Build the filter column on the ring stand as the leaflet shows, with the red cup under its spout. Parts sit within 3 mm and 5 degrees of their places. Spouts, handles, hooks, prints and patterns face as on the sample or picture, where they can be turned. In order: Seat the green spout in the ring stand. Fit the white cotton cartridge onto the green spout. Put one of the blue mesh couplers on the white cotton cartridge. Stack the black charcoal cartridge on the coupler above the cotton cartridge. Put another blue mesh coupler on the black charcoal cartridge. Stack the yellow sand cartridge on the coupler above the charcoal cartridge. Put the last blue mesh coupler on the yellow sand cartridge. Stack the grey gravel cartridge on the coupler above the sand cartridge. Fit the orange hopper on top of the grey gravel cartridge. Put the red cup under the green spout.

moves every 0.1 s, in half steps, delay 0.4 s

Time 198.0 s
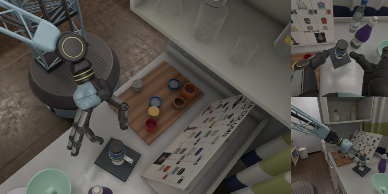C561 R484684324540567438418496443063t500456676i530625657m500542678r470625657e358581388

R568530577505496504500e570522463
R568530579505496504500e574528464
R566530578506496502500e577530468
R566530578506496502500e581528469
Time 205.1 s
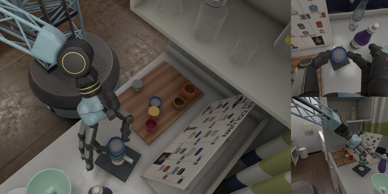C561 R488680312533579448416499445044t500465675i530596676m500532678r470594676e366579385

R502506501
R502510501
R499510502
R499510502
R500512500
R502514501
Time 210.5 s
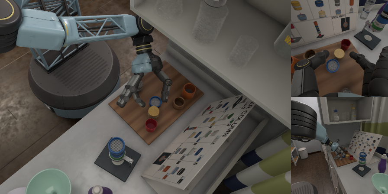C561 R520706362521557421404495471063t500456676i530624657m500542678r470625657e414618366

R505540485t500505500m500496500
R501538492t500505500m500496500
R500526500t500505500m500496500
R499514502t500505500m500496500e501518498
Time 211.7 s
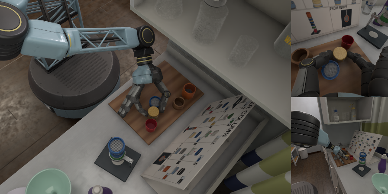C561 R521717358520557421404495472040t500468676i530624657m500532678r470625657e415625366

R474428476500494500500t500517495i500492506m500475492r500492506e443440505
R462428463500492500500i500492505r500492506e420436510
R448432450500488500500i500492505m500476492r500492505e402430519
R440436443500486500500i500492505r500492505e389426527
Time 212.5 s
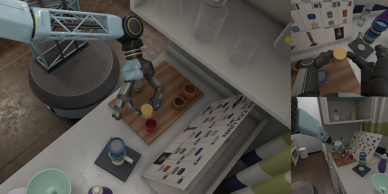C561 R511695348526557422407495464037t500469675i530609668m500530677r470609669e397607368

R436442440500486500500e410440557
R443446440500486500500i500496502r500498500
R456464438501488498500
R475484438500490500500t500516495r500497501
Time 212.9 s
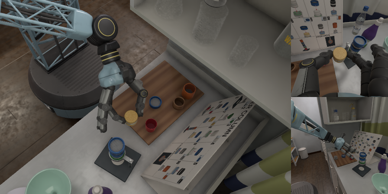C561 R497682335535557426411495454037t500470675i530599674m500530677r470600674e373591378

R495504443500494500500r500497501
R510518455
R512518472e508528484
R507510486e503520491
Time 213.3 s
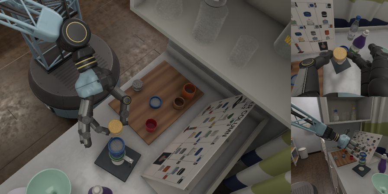C561 R487673323541557429416495447037t500470675i530595676m500530677r470598675e357580389

hold
hold
R502500501
hold
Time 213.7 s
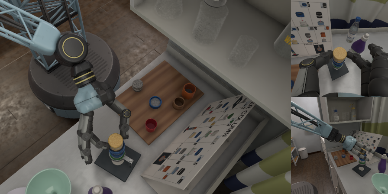C561 R488676313543557431417495444037t500470675i530595676m500530677r470595676e358582387

hold
hold
R500500500
R499506502
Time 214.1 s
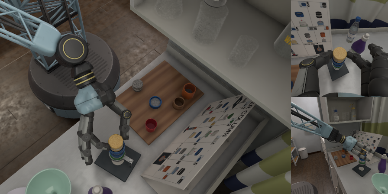C561 R488676313543557430417495444037t500470675i530595676m500530677r470595676e359583387

R499508502
R500508500
R500510500
R500510500
R499510502
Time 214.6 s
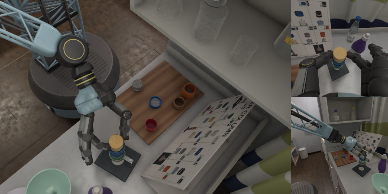C561 R488677313543557430417495444037t500470675i530595676m500530677r470595676e359584386

R499510502
R498512499
R498516499
R500518500
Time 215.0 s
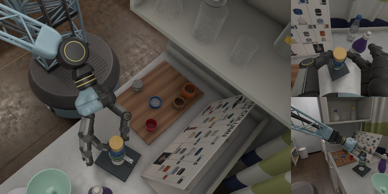C561 R488679313543557430417495444037t500470675i530595676m500530677r470595676e359585386

R501500498
hold
R500496500
hold
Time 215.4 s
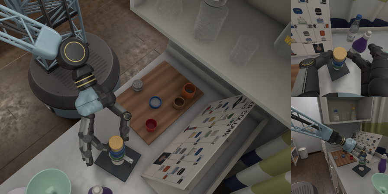C561 R488679313543557430417495444037t500470675i530595676m500530677r470595676e358587385

hold
hold
hold
R500500500t500510498m500485496
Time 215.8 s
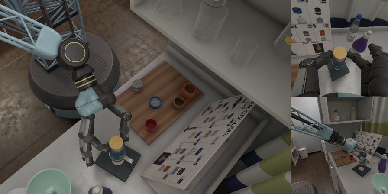C561 R488679313543557430417495444037t500470675i530595676m500530678r470595676e359586386

R500502500t500502500m500497500
R499500502t500499500m500501500
R499498502
R500496500t500499499m500500499
Rm500500499
Rt500496500m500503500
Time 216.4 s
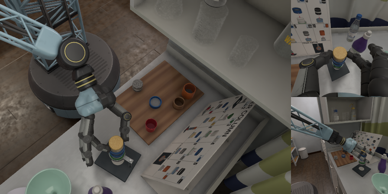C561 R488679313543557430417495444038t500469676i530595676m500530678r470595676e359586386

Rt500491500i500514493m500508500r500513493
Rt500488500i500520489m500511500r500517491
Rt500491500i500520488m500508500r500521488
Ri500515489r500518488
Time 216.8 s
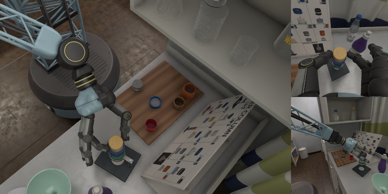C561 R488679313543557430417495444041t500467676i530595676m500532678r470595676e359585386

R499500502i500512491r500513491
R495496507r500508493
R490492518i500505496
R483490536i500502498r500502498
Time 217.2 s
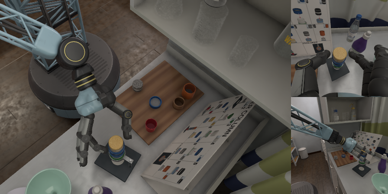C561 R488679313543557430417495444060t500458675i530612667m500541678r470610668e359585386

R481490555502498501500r500503497
R489498568503498503500r500503497e484484516
R505510576505498504500r500505496e499492504
R529528576509496505500e524498487
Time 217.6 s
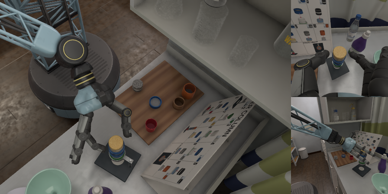C561 R487678314543557430417495445063t500456675i530623658m500542678r470622660e357584387

R546542573511496506500r500505496e549508470
R557550573513496507500r500504496e562516462
R560550570513496507500r500502498e571522461
R560550570513496507500e575522463
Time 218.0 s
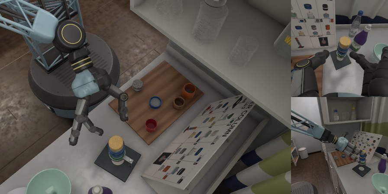C561 R485678329543559432418495443063t500456675i530624657m500542678r470619662e354581390

R560552570510496508500e579524462
R560552570510496508500e583526463
R558550569513496507500e579528468
R555548568513496507500e579534473
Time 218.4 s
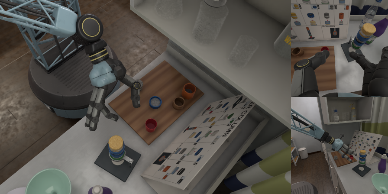C561 R496688345542566438420496441063t500456675i530624657m500542678r470624657e366585382

R552544563511496506500e572532476
R543536551509498505500e564526482
R534526537507498505500
R520516522
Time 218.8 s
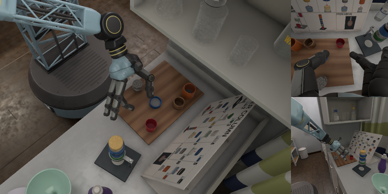C561 R507698358541572444421497438063t500456675i530624657m500542678r470625657e383591375

R511510512
hold
R501500503
hold
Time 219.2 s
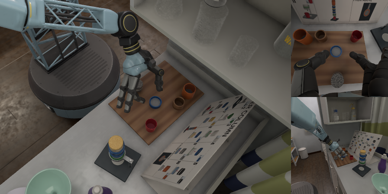C561 R518708371538578451423498437063t500456675i530624657m500542678r470625657e397597370

hold
R504502495t500501500m500499500
R508508490502500501500t500502500m500497500
R512520485t500506500i500496504m500490499r500495504
R514530484t500500501i500501500m500500501r500500499
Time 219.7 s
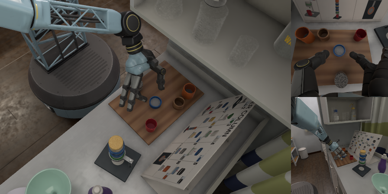C561 R520709373538578451423498436063t500456675i530624657m500542678r470625657e400598370

R511534487t500500501m500501501r500501499e507534492
R505532493
R501522498m500501500
R500512500
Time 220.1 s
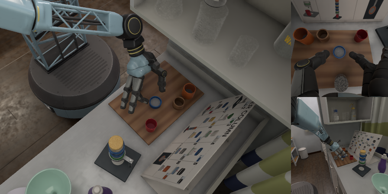C561 R521711371538579452423498436058t500458675i530624657m500539677r470624658e401599369

R502506501
R500502500
hold
hold
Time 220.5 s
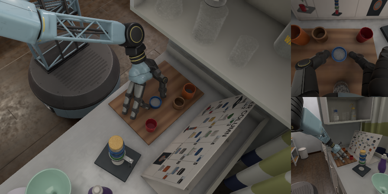C561 R523718369538579452423498436059t500458676i530624658m500540678r470625656e403605368

Rt500502500m500498500
R500502500t500506500m500495500
hold
Rt500506500m500495500
R500502500t500506500m500495500
Rt500506500m500495500
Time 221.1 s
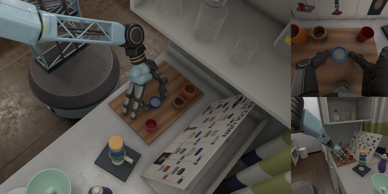C561 R523719369538579452423498436059t500458676i530624658m500540678r470625656e403606368

Rt500503500m500499500
R499500497t500507498i500499501m500490498r500497502
R498494495t500513496i500496504m500481494r500493506
R497484490t500518494i500492507m500473491r500493506
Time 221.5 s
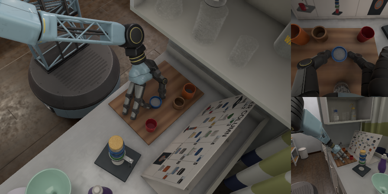C561 R523719369538579452423499436048t500462677i530624658m500534678r470625656e403606368

R490466480t500517495i500491507r500492506
R479452469t500517495i500492506m500473491r500492506e464456513
R462442457500502500500i500492506r500492506
R450438449500504500500i500492505r500492505
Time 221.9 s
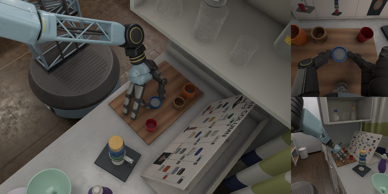C561 R523718369538579452423498436044t500465676i530622660m500533678r470621660e402605368

R445434445500504500500i500492505r500492505e436432533
R443434444500504500500i500495503r500492505e434434536
R444432442500504500500i500494503r500492505e439432540
R443432444500504500500i500494503r500492504
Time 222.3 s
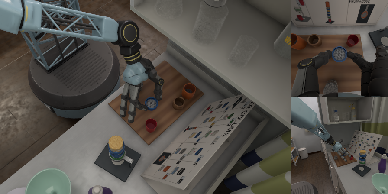C561 R517707361538579451422498437044t500466676i530612667m500533678r470612667e395596371

R443434444500506500500r500493504
R443434444i500495503r500494503e456436548
R443434444500504500500i500495502e458440549
R444434442500504500500e464442549
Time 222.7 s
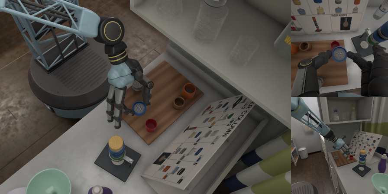C561 R504692349536579450420498440044t500466676i530604672m500533678r470602673e381581379

R451440440500504500500e475450542
R461450436500504500500i500498501r500499500e485464531
R478470429500504500500e501488509
R496490427e515508488
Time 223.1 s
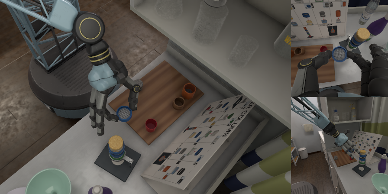C561 R493679338535579449418499442043t500466676i530598675m500533678r470596676e371566389

R512506436e521520478
R517512453497502501500e522526474
R514512471e515520480
R509508486
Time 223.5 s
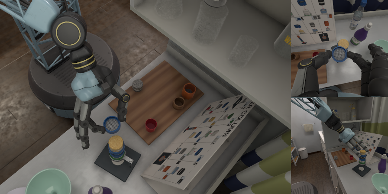C561 R485669324533579449417499445043t500466676i530595676m500533678r470594676e367558396

R504502495
hold
hold
hold
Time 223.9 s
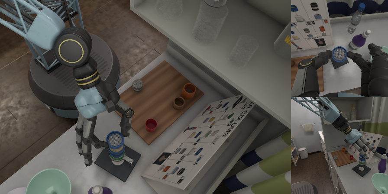C561 R488671312532579448416498445043t500466676i530594677m500533678r470594676e372563391

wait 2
R499504502
R499506502
R502508501
R502508501
R500510500
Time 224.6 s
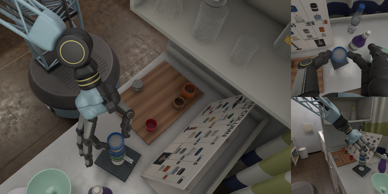C561 R488671312532579447416498446043t500466676i530594677m500533678r470594676e372563391

R499512502
R500514500
R500516500
R500518500
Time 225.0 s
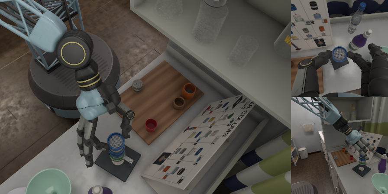C561 R488672312532579447416498446043t500466676i530594677m500533678r470594676e372564390

R500520500
hold
R500500500500500500500
hold
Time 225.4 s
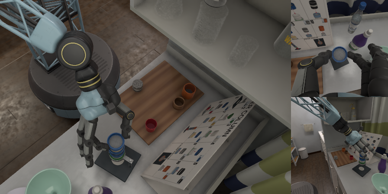C561 R488674312532578447416498445043t500466675i530594677m500533678r470594676e372565389

hold
hold
hold
hold
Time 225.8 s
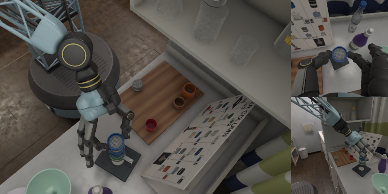C561 R488674312533578447416498446043t500466675i530594677m500533678r470594676e372565389

R500502500502500501500t500513497m500478494
Rt500505499m500491498
Rt500499500m500500501
Rm500501500
R500500500t500499500
Rm500500499
